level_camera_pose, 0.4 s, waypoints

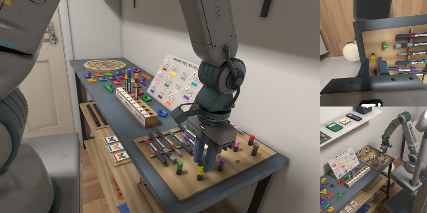R 126 328 387, 0 100 1, -49 -1 87, 26. Base. Camera 391, 3 43 90, 100 -7 0
R531582347500600501451499587026 B500500500

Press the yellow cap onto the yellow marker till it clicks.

R532585346500600501451499587026
